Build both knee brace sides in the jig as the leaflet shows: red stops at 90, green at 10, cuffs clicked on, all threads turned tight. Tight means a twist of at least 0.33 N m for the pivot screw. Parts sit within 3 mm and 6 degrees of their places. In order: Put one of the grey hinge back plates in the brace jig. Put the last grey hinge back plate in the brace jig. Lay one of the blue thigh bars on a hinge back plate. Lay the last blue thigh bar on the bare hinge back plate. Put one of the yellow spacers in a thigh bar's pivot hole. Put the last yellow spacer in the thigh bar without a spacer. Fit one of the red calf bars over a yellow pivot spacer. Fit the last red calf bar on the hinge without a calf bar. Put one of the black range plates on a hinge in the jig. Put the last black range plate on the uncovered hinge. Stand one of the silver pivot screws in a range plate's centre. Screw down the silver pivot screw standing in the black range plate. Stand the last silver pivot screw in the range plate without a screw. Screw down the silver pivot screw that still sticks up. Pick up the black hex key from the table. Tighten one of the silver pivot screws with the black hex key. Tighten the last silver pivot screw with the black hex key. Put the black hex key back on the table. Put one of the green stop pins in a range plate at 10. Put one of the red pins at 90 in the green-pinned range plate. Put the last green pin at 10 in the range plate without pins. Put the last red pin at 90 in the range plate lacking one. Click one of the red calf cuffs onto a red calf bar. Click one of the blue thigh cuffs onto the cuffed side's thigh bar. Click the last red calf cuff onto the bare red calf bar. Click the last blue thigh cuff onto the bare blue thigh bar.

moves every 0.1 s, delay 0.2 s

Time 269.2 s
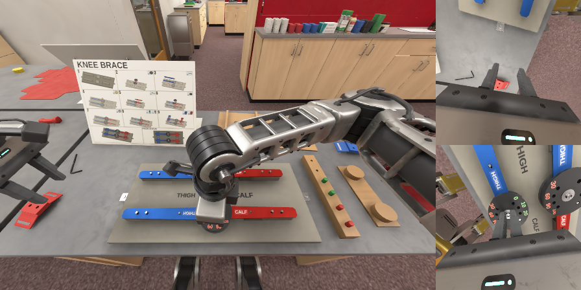C547 R499591279500600500532500595008e567540303 L413570283500600500500500400041e370531227 E500547

R500500501501556500500
R500500501501556500500
R500500501500556500500e500504499
R500500501500556500500
R500501500500556500500
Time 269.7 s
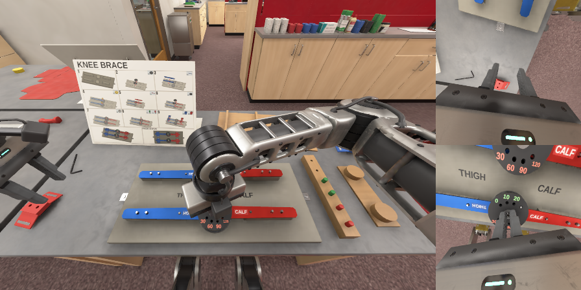C547 R499591279500600500598500519008e567543302 L413570283500600500500500400041e370531227 E500547

R500501500500556500500
R500500500500556500500
R500500500500544500500
R500500500500522500500
hold
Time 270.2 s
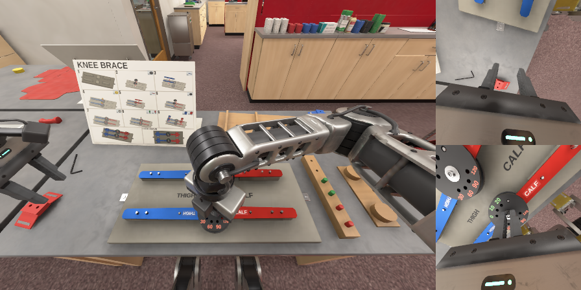C547 R499591279500600500567500426009e566548301 L413570283500600500500500400041e370531227 E500547

hold
R500500500500500500516
hold
hold
hold
